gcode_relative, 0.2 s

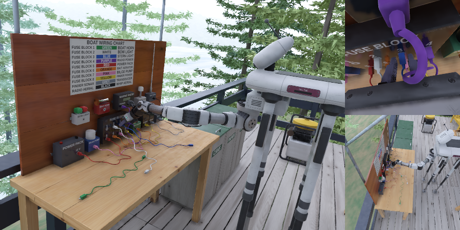R 970 202 129, 70 -1 -71, -2 -100 0, 26. Base. Camera -51 1485 732, 44 -85 -30, -87 -49 11

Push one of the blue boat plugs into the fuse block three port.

G91 G1 X-10.0 Y0.3 Z9.8
